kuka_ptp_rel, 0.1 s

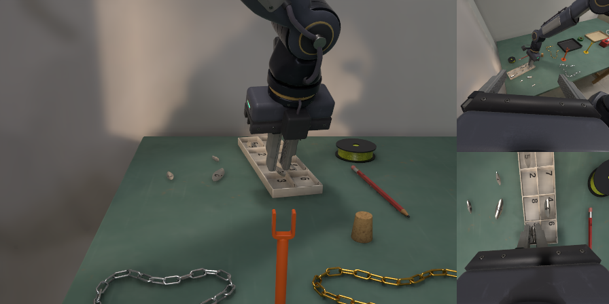R joints 6 53 -11 74 14 46 94, 604 -235 861, 15 33 -93, 90 -43 0, 11. L joints -26 -7 -7 122 41 30 99, 399 32 1198, 47 -74 -48, -87 -49 -11, 110. Torso joints 537. Camera 121 -756 1143, 56 75 -36, 80 -60 0

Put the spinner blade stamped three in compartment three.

R: PTP_REL {A1 0.10, A2 0.10, A3 0.03, A4 0.07, A5 0.04, A6 -0.18, A7 -0.12}
R: GRIP(8.3)
